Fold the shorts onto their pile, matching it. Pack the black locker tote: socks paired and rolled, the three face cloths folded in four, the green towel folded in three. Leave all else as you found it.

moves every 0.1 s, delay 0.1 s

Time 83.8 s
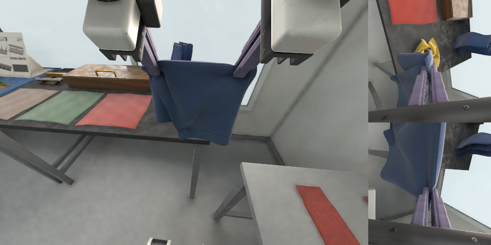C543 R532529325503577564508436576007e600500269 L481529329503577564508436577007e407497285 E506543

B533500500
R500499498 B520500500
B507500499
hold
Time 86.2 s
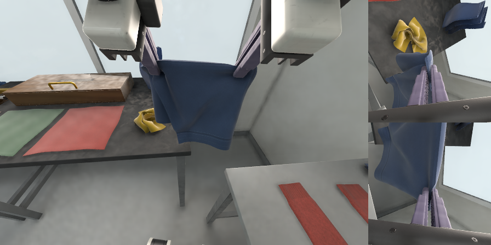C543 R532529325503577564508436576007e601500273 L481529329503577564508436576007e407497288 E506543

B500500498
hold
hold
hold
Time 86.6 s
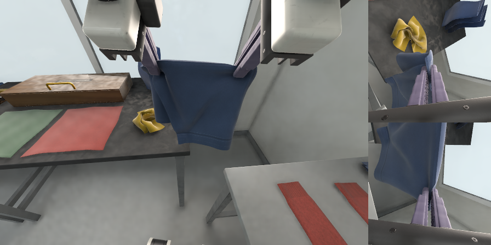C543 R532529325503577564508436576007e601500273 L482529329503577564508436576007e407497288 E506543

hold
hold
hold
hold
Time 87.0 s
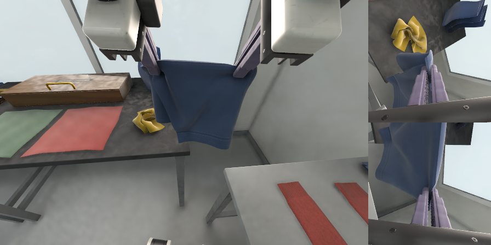C543 R532529325503577564508436576007e601500273 L482529329503577564508436576007e407497288 E506543

hold
hold
hold
hold
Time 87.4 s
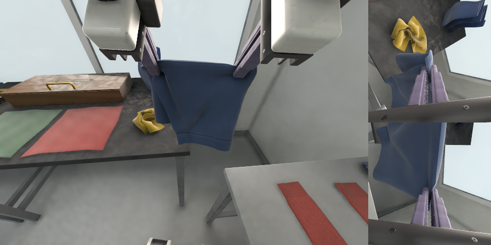C543 R532529325503577564508436576007e601500273 L481529329503577564508436576007e407497288 E506543

hold
hold
hold
hold
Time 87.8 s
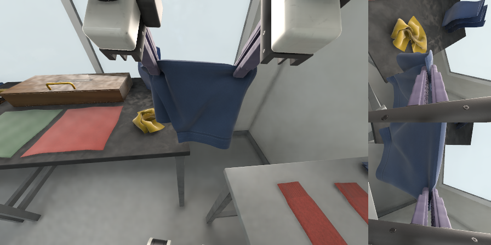C543 R532529325503577564508436576007e601500273 L481529329503577564508436576007e407497288 E506543

hold
hold
hold
hold
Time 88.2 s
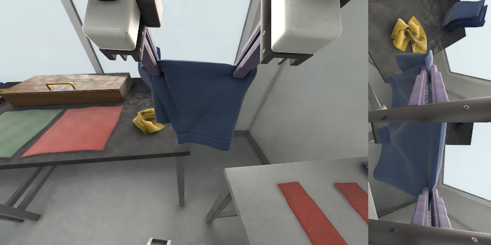C543 R532529325503577564508436576007e601500273 L481529329503577564508436576007e407497288 E506543

hold
hold
hold
B500500501
B500500508
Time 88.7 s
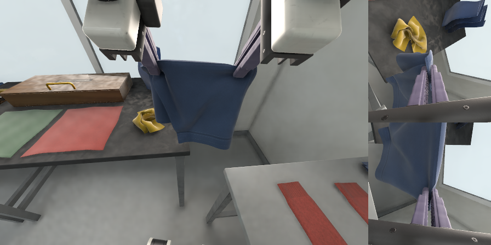C543 R532529325503577564508436576007e601500273 L481529329503577564508436576007e407497288 E506543

B500500516
B500500516
hold
B500500502
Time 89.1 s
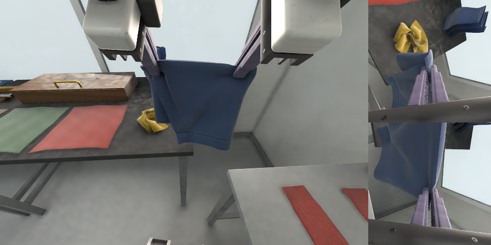C543 R532529325503577564508436576007e601500273 L482529329503577564508436576007e408497288 E506543

B500500501
B500500503
B500500506
B500500508
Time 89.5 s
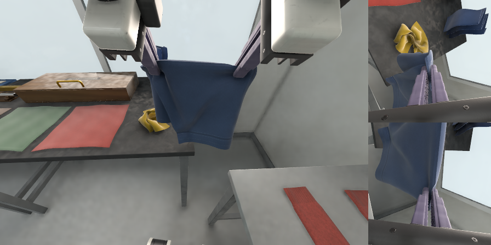C543 R532529325503577564508436576007e601500273 L481529329503577564508436576007e407497288 E506543

B500500508
B500500509
B500500511
B500500512
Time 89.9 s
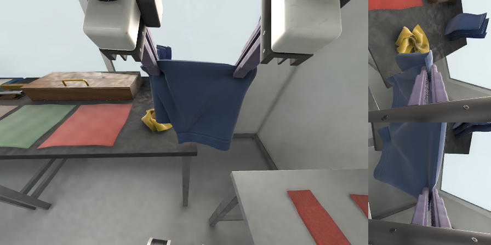C543 R532529325503577564508436576007e600500273 L481529329503577564508436576007e407497288 E506543

B500500513
B500500514
B500500515
B500500516
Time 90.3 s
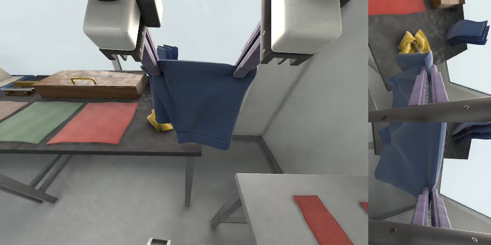C543 R532529325503577564508436576007e601500273 L482529329503577564508436576007e407497288 E506543

B500500516
B500500516
B500500517
B500500518
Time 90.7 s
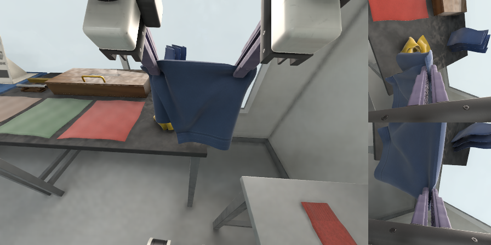C543 R532529325503577564508436576007e600500273 L482529329503577564508436576007e407497287 E506543

B500500517
B500500517
B500500517
B500500517
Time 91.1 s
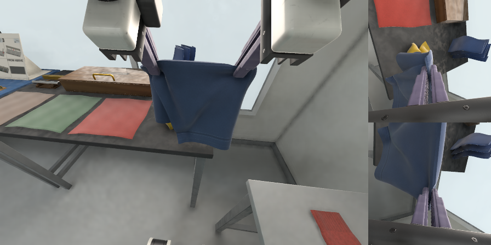C543 R532529325503577564508436576007e600500273 L481529329503577564508436576007e407497287 E506543

B500500516
B500500516
B500500515
B500500514
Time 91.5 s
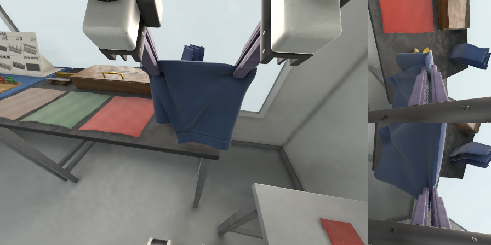C543 R532529325503577564508436576007e600500273 L481529329503577564508436576007e407497288 E506543

B500500513
B500500512
B500500511
B500500510
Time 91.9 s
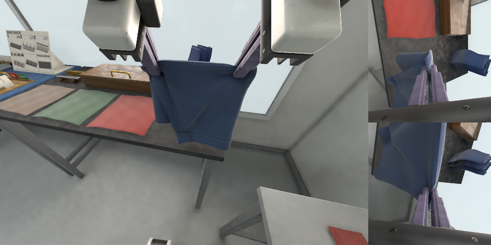C543 R532529325503577564508436576007e600500273 L481529329503577564508436576007e407497288 E506543

B500500509
B500500507
B500500505
B500500504
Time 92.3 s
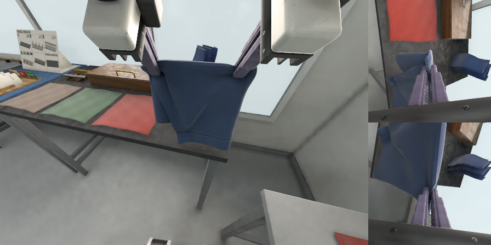C543 R532529325503577564508436576007e601500273 L482529329503577564508436576007e407497288 E506543

B500500503
hold
hold
hold
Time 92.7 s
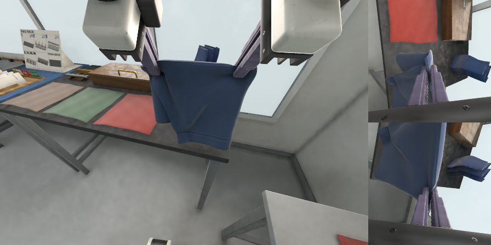C543 R532529325503577564508436576007e601500273 L482529329503577564508436576007e407497288 E506543

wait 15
B506500500
B518500500
B529500500
B529500500
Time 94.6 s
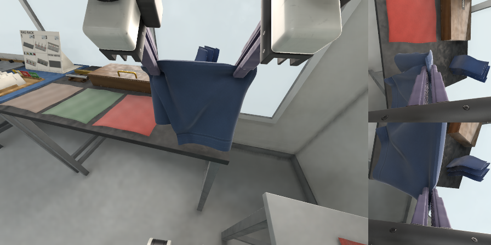C543 R532529325503576565508435576007e601500275 L482529329503577564508436576007e408498291 E506543

B517500500
B504500494
B498500481
L501499499 B498500464
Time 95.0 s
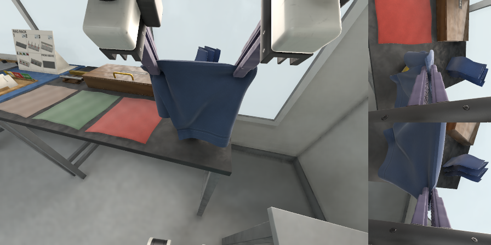C543 R532529325503577564508436576007e602500272 L482529329503577564508436576007e408497289 E506543

B500500450
R502500500 L502500500 B500500441
L501499499500500500500 B500500436
B500500435
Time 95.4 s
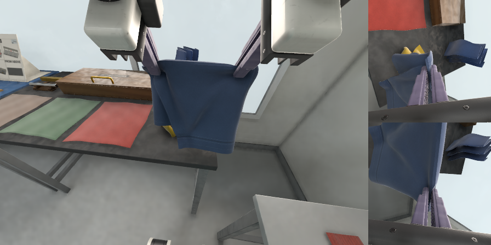C543 R532529325503577564508436576007e602500270 L482529329503577564508436577007e410497290 E506543

B500500440
B500500450
B500500463
B500500479
